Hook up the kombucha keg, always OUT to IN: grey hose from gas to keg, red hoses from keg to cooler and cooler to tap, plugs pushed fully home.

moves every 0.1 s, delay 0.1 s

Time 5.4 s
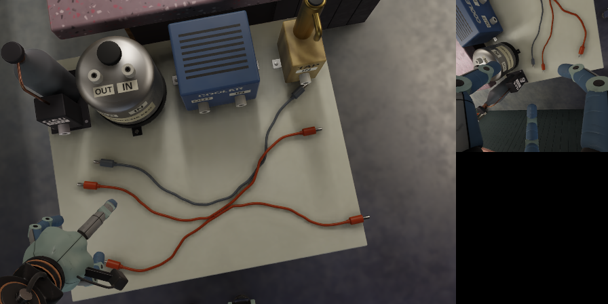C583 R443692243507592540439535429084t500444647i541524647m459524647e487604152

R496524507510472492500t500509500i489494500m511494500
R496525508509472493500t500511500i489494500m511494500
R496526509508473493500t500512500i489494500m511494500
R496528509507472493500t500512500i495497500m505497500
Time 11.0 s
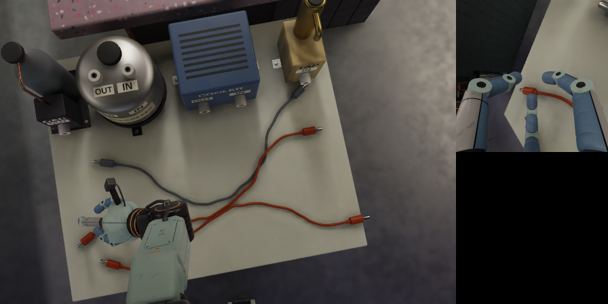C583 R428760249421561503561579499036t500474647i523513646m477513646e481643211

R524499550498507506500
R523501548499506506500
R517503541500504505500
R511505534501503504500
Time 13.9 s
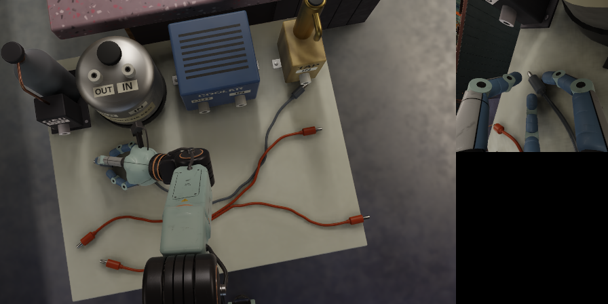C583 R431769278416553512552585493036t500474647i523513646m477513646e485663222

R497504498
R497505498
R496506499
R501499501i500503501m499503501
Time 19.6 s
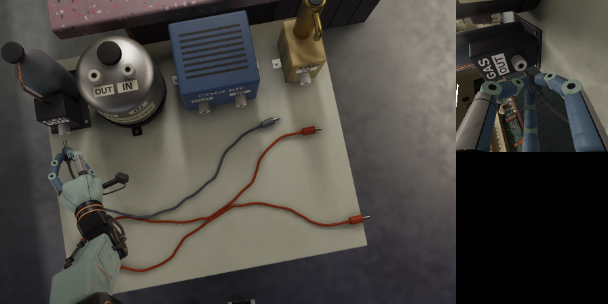C583 R410759281454543578461569439012t500488646i515505646m486504646e455651208

R499499509499499500500
R499500508
R499500507
R499500505
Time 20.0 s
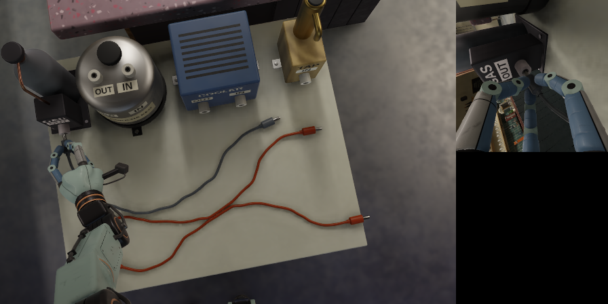C583 R410759285453544576462568437012t500488646i515505646m486504646e457651209

Rm518495491
hold
hold
R499500502t500511494i475491484m525490484
R499500504t500513492i472489481m527489481
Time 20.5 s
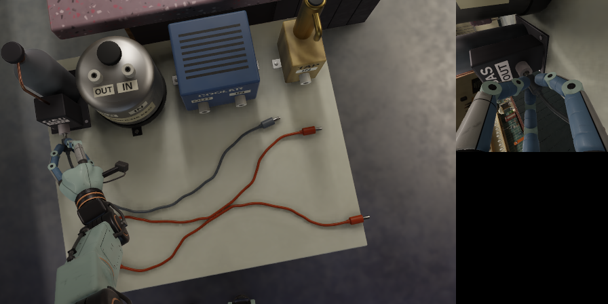C583 R410759286453544576462568437012t500488645i515505646m486505646e457651209

R498500507m528489481
R497500508t500512493
R497500509501500500500i473490483
R498500507
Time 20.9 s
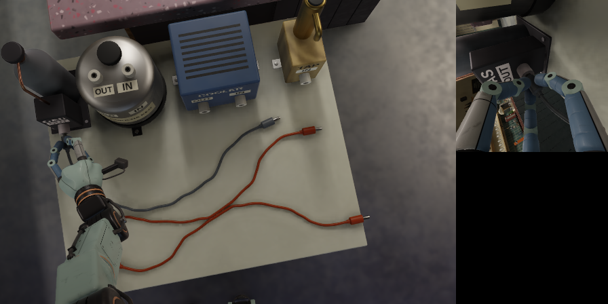C583 R409759288453544576462568437010t500490644i514505646m487504646e457652210

R498499507t500511494i472490482m527490482
hold
Rt500510495
hold
R498500505t500507497i479491488m521492488
R499500503t500503499i492497497m508497497
R500500499t500499500i501500500m499500500
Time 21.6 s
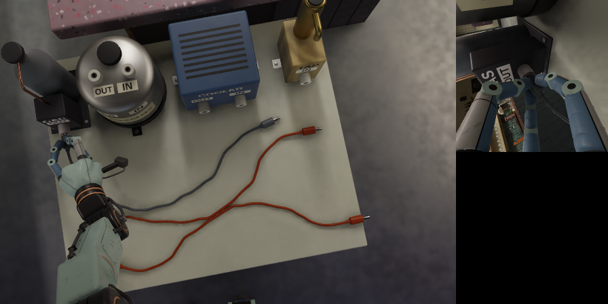C583 R410759288453544576462568437011t500490644i514505646m487505646e457652210

R500500496t500497500i502501500m498501500
R500501493t500495500i504502500m496502500
R500502493t500491501i504505500m495505500
R499502495t500492501i504506500m496505500
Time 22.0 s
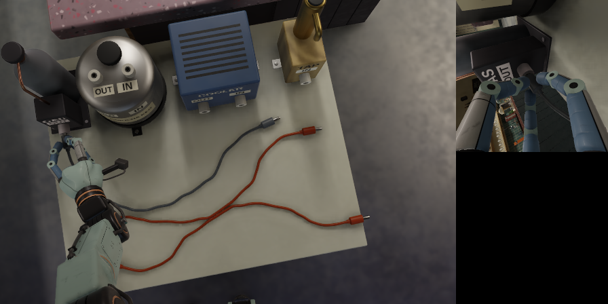C583 R410759286453543577462568438018t500486645i518507646m483506646e456652209

R498502498t500494501i501504500
R498502499t500503501i496499500m504499500
R499501500t500503501i496498500m504499500
R499500501t500504500i496498500
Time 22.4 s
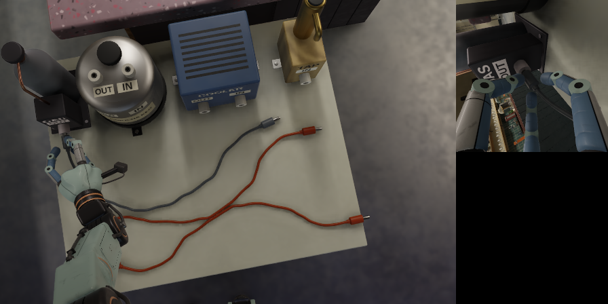C583 R409760285453543577462568438025t500481646i519511646m482510646e456652209

Rt500499500i496498500m504498500
R500500502i500501500
Rm503498500
Ri501500500m504498500
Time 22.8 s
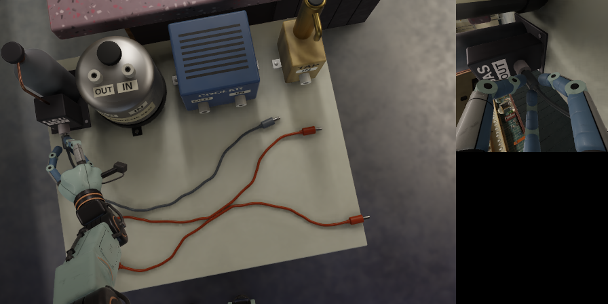C583 R409760286453543577462568438020t500481647i517510647m486508646e456652209

Rm504498500
Ri500499500m504498500
Rm499500500
R500500500t500499500m497502500
Rt500497500i502501500m493504500
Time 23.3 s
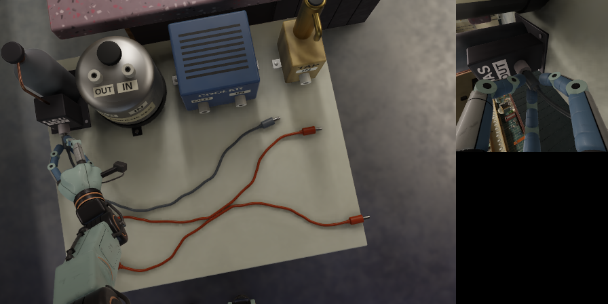C583 R409760286453543577462568438020t500481647i518510647m488507647e456652209

Rt500496500i503502500m492505500
Rt500496500m493504500
hold
hold
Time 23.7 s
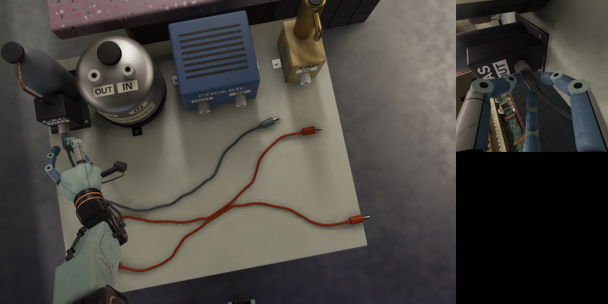C583 R409760286453543577462568438031t500476647i521512647m480512647e456652209

hold
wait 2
R499501500502502500500
R499501501504504501500
R499501501505505501500
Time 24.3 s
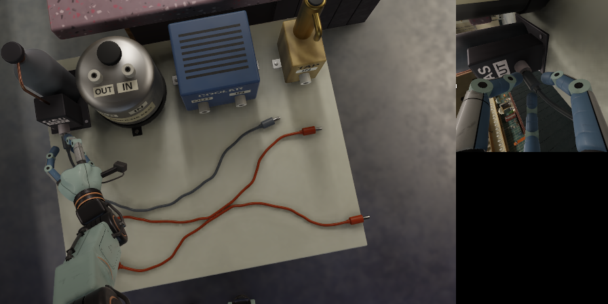C583 R409760286454542578461569440032t500476647i521512647m479512647e454653209

R499500501505504501500
R499500501503503500500
hold
hold
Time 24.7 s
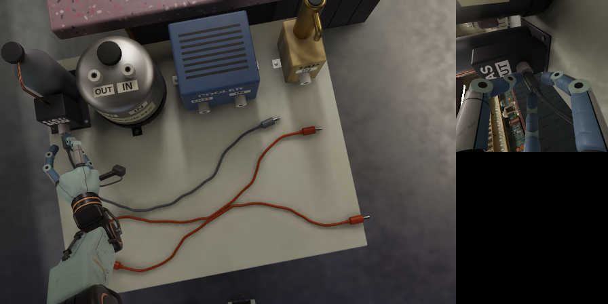C583 R408760287458537583457572446032t500476647i521512647m479512647e452655209

Rt500505500i495497500m505497500
hold
Rt500505500i495497500m505497500
Rt500505500i495497500m505497500
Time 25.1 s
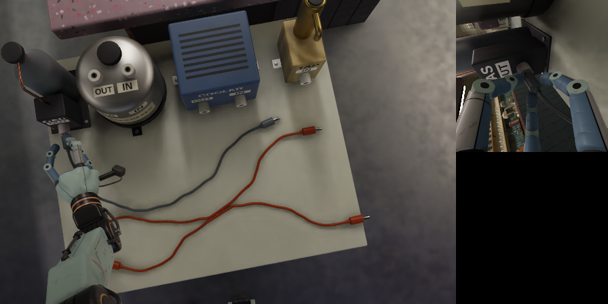C583 R408760286458537583457572446024t500480647i517510647m483510647e452655209

Rt500505500i499499500m505497500
R500500500t500505500i499500499m505497500
Rt500500499m505497500
Rt500499499m505497499
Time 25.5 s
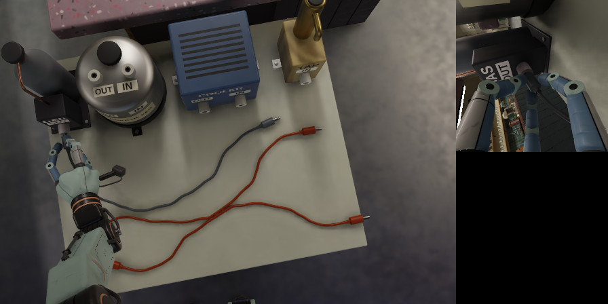C583 R409760286458537583457572446017t500484647i517510648m488507647e452655209

Rt500507497i491494496m507496496
Rt500519492i479487488m519489487
Rt500524488i472484482m525486481
hold
Rt500522487i472483480m526485479
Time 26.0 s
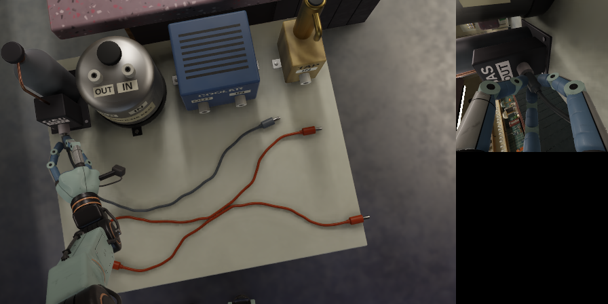C583 R409760287458537583457572446013t500486646i515509647m490506646e452655209

Rt500525485i469481476m529483475
Rt500527483i467480473m532482472
Rt500528482i465479471m533482470
R499501501t500528481i465479470
R499501504500500500500
R499501506
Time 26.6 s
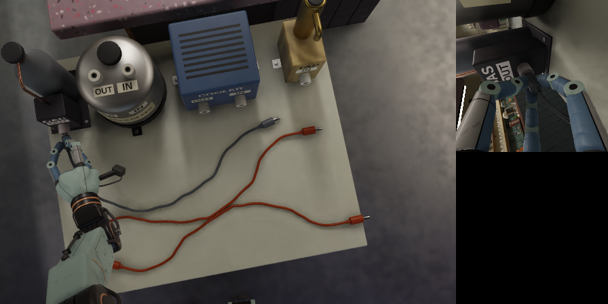C583 R409760287458537583457573446012t500487645i515509646m491505646e452656210

R498501508
R497501510
R497501511t500526484m533480470
R497501511t500526483
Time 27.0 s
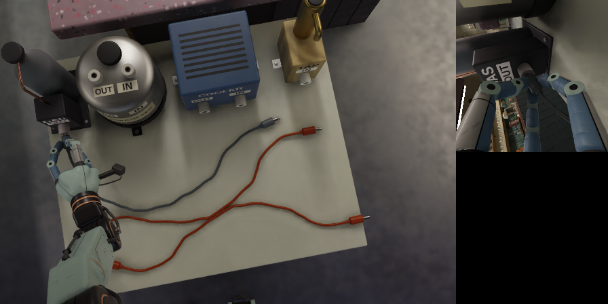C583 R408760287458537583457573446012t500488644i515510646m491507646e452656210

hold
hold
R499501506
R500500502
R500499500
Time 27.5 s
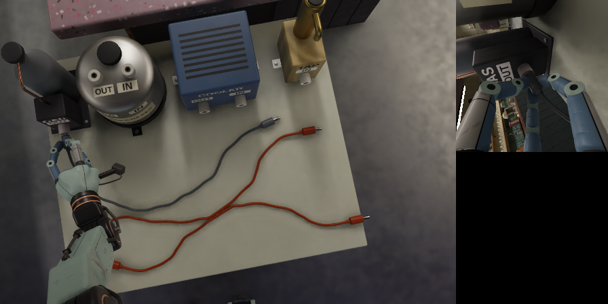C583 R408760287458537583457573446012t500488644i515510646m491507646e452656210

R501499498t500521488i472482480m527484479
R501499498t500508496i489494495m510494494
R501500498t500500499i500501500m500501500
R501500497t500498499i502502500m498502500
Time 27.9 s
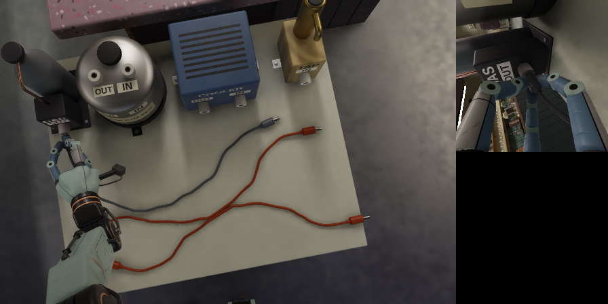C583 R409760287458537583457573446013t500486646i515510647m490506646e452655209

Rt500496499i504503500m497503500
Rt500491500i506503499m490506499
Rt500491501
Rt500495501i502500499m493503500
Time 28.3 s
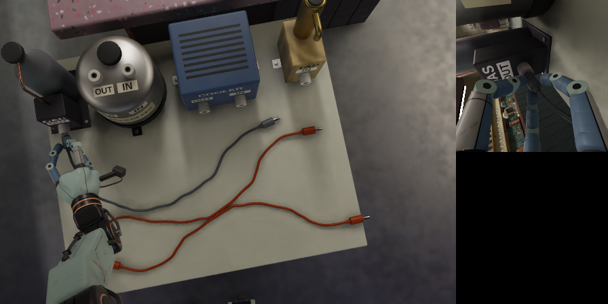C583 R409760286458537583457573446026t500480645i520513647m484510646e452655209

Rt500499501i500499500
Rt500503501i497497500m503498501
R501501501
R502502501t500504500i496498500m504498500
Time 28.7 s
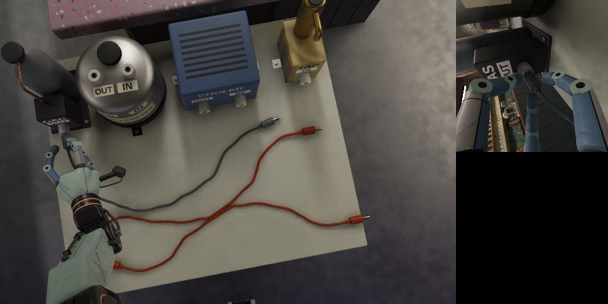C583 R409760286458537583457573446031t500477646i521512646m479512646e452655209

Rt500505500i496498500m505497500
Rt500505500i496498500m505497500
Rt500504500i496498500
Rt500505500i496498500m505497500
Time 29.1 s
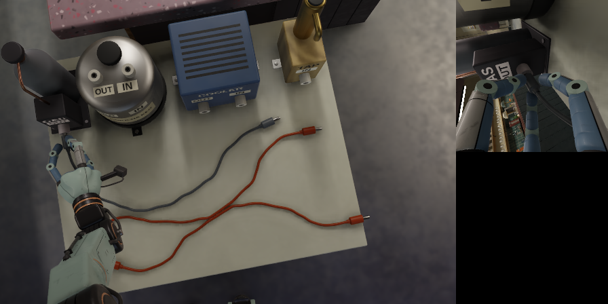C583 R409760286458537583457573446020t500483646i517510646m485509647e453655210

Rt500499500i496498500m501499499
Rt500505497i493496496m508495495
Rt500516491i480488487m522487485
R499499502500501500500t500527484i469482475m532482474
R499499502499503500500t500528482i467481472m535481470
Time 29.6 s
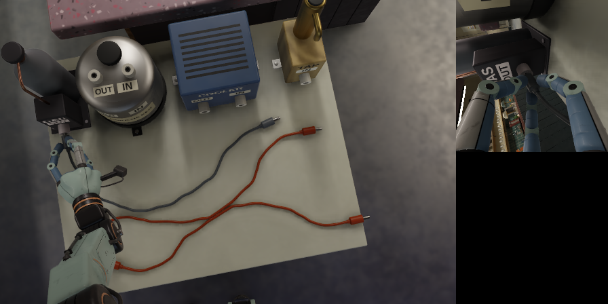C583 R409760287458537583457573446014t500486646i514508646m488507646e452655210

R498499503498503500500i467481472
R497500505498503500500
R497500507i467480471m533480471
R497500509t500524484
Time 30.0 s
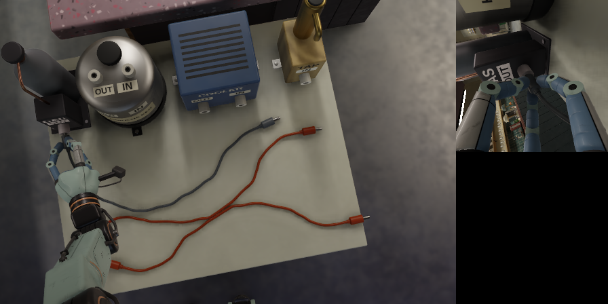C583 R409760287462538584454571447012t500488644i514508646m489508645e451655209

R497501511
R497501512
R497500512499500500500t500524484i467480472
R497500511498500499500
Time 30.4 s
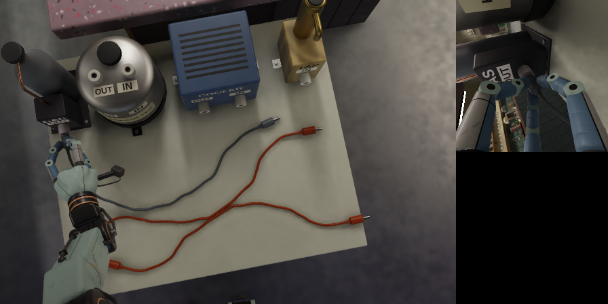C583 R409760288462539584455571447012t500489644i514509645m489508645e452655209

R498500508500500500500
R498501508503500501500
R498501508503500501500
R498501508
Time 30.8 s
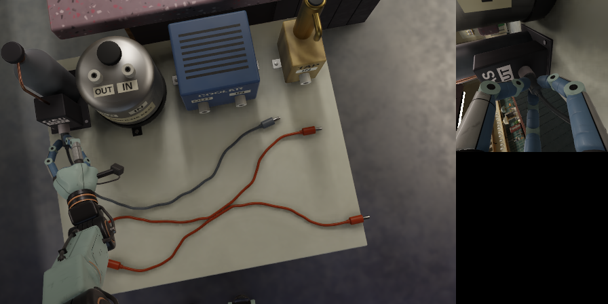C583 R409760288462538584455571447012t500489643i513509645m489509645e451655209

R498501508501500500500
hold
hold
R499500505
R500500502
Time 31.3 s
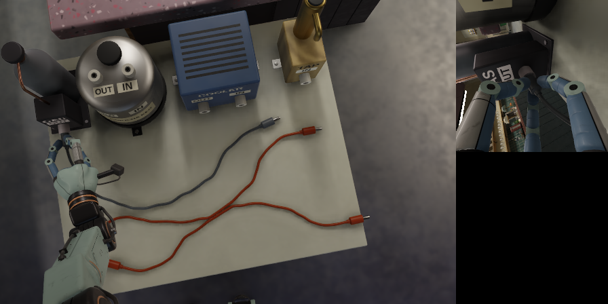C583 R409760288462538584455572447012t500489644i513509645m489509645e451656209

R500500500
R500500498t500518489i474484481m527483480
R501499498t500507497i490494495m510494495
R501499498t500499500i500501500m500501500
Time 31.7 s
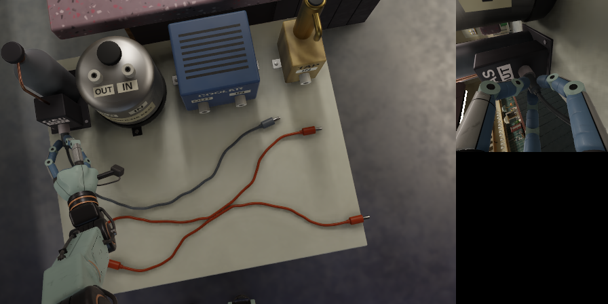C583 R409760288462537585454572448012t500488644i514509645m488508646e451655209

R501500498t500498500i502502500m498502500
R501500498t500496499i504502499m497503499
R500500498t500492500i505503499m493504499
Rt500491502i505502501m492503500
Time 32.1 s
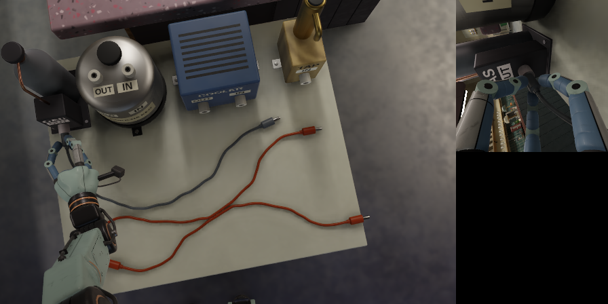C583 R409760287462537585455572448022t500483644i518511645m484511646e451655209

Rt500494502i503501501m495501501
hold
R501500500t500497500i502501500m498501500
R504497496t500497500
R508494492499501500500
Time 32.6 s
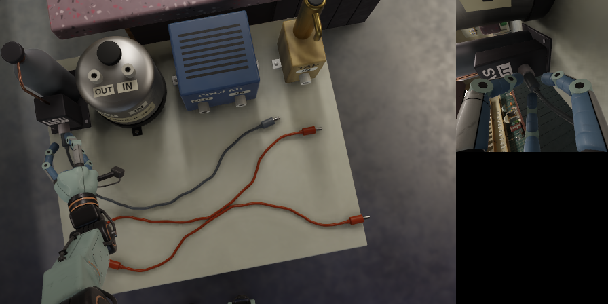C583 R409760287462537585455572448032t500476646i521512646m479512647e451655209

R516488486496501499500
R524484483492501500500
R536484487486501503500
R546488494479503505500
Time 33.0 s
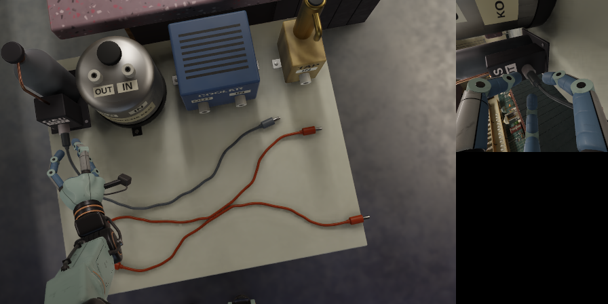C583 R417754281463544582454567442036t500474646i522513646m478513646e459643205

R552491501476505504500
R552494505476507501500
R554495508477509497500
R554497510480511493500
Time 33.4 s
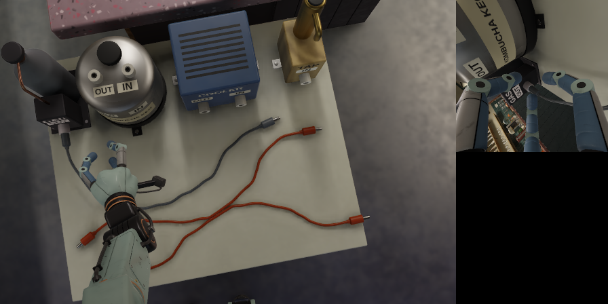C583 R439752281467568565445542428036t500474646i522513646m478513646e474631200

R555498512484514489500
R552499512486515487500
R535500507491511490500
R523500506495507493500
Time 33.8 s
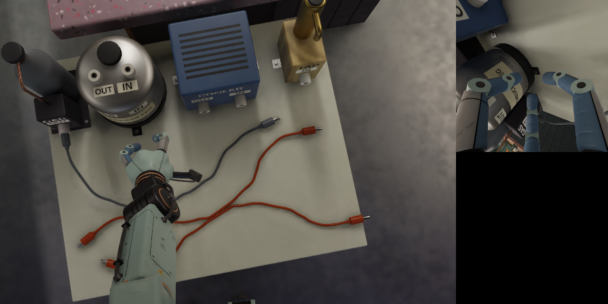C583 R462752284489585552437535431036t500474646i522513646m478513646e479630199

R517499506498505493500
R515500505499505493500
R514500504499505494500
R514500504499505495500
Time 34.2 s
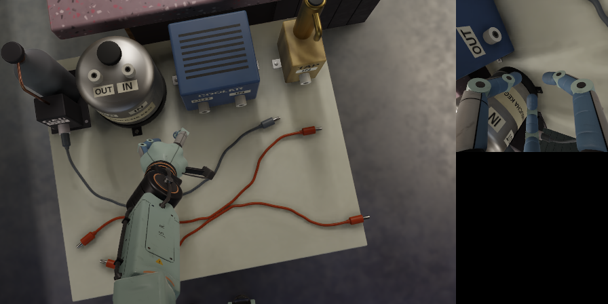C583 R470752286501587549435538434036t500474646i522513646m478513646e479630200

R523502506498508491500
R534503509498513485500
R538505510499515482500
R539505510502515480500
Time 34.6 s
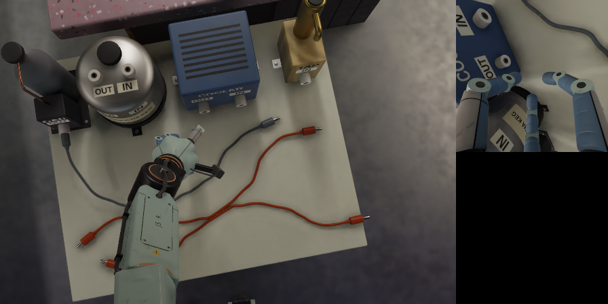C583 R483753289522586545433547443036t500474646i522513646m478513646e478635204

R538507509504514479500
R537508510506513478500
R536510510508512479500
R536513510510511480500
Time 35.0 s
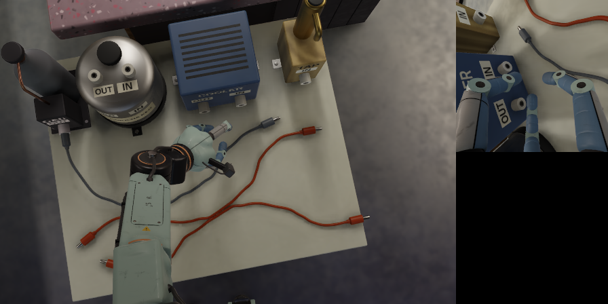C583 R498755292552575542439566457036t500474646i522513646m478513646e476642210

R532517509509509484500
R527519507506506489500
R519517505503504493500
R511513503501502497500
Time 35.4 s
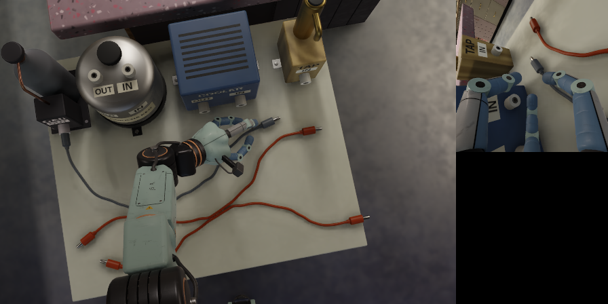C583 R514762296573554541452584474036t500474646i522513646m478513646e476659219

R504508501
hold
hold
R506502504500501500500
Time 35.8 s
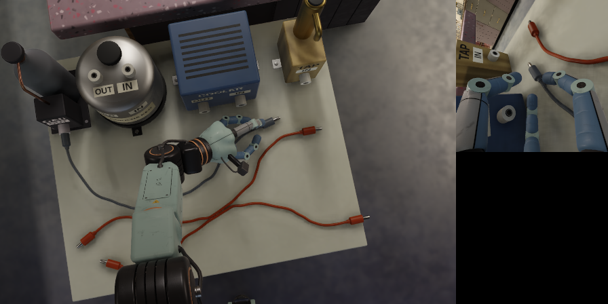C583 R516764297575553540453585475036t500474646i522513646m477513646e477661220

R513503508
R516506509500501500500
R514507509500501500500
R510509506500501500500
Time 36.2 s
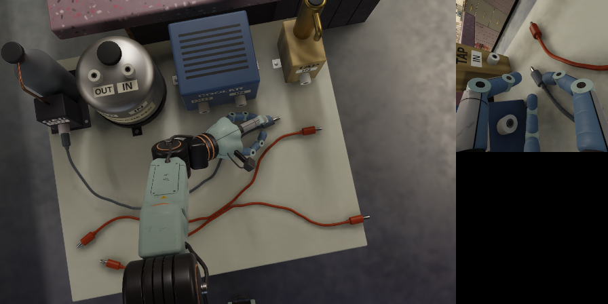C583 R521766300575553539453585476036t500474646i522513646m477513646e480665222

R507508504
R503507502
R501506500t500504500i497498500m503498500
R500505500
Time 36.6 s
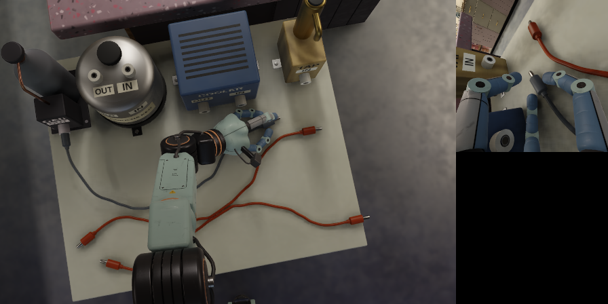C583 R523769301576553539453585476036t500474646i522513646m477513646e481668223

R500505500i497499501m503499501
R500505500t500504501i496500501m503500501
R500506500t500504501i496500501m504500501
Rt500504500i495501500m504500500
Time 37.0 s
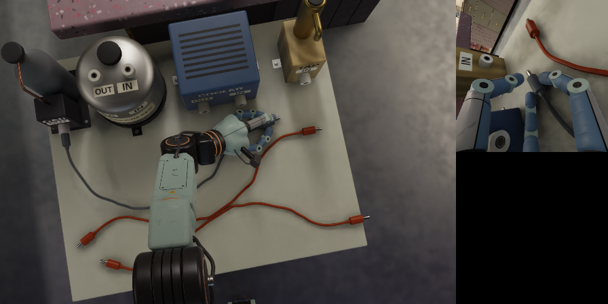C583 R523770301576553539453585476025t500479647i519507646m481508646e480669224

R501505500t500506500i495501501m505501501
Rt500506500i495501501m505501501
Rt500505500i497503501m505501501
Rt500501500i497503500m502503500
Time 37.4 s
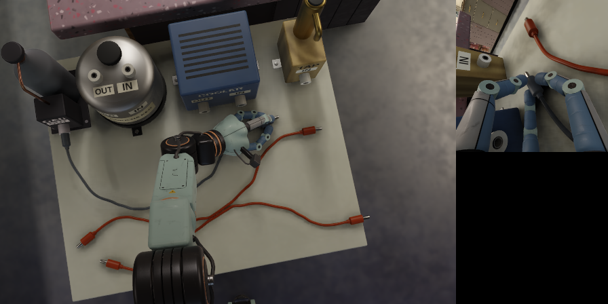C583 R523771301575553539453585476016t500485647i516504647m484505647e480669224

Rt500504497i493501497m506501497
Rt500507496i489498495m510499495
Rt500508496i489498495m511498495
Rt500507497
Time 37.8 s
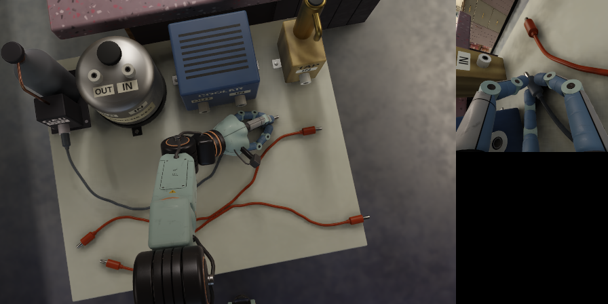C583 R523771301576553539453585476013t500486646i515504646m485504646e480669224

hold
Rt500505498i492499497m508499497
R500501499t500502499i497500499m503500499
R500500499t500499500i501501500m499501500
R499499499t500497500i503502500m497502500
R498499499t500496500i504502500m497502500
R498499499
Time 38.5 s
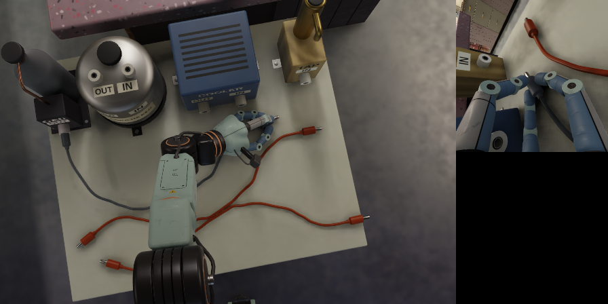C583 R523771301575553539453585476017t500485646i516505646m483505646e480669223

R498500499t500504500i494502500m505501500
R498502499t500504500i494502500m505501500
R499503499t500505500i494501500
R500504500t500505500i500503500m500503500
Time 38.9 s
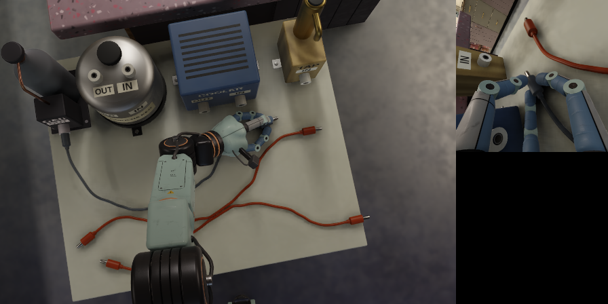C583 R522771301576553539453585476016t500486646i515505646m484506646e480669223

Rt500502499i496501499m504501499
R500504500t500505497i491499497m508499497
Rt500506496i489498496m511498496
hold
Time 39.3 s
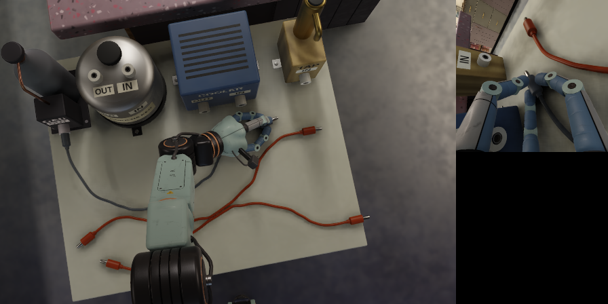C583 R522771301576553539453585476014t500486646i515504646m485505646e480669223

hold
R501500497499500500500t500510495i486497493m514497494
R502495492t500513493i482495490m518495491
R501486487499502502500i482494490m518494490
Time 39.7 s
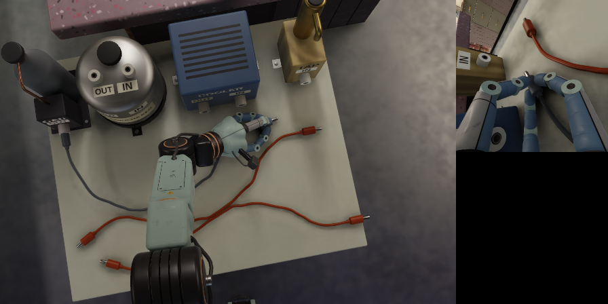C583 R522770299576553538453585475012t500489645i514505646m485506646e480667223

R497476484500505504500m518492490
R489470486504509508500t500510495i481493490
R481467492509513513500
R477467497511516516500
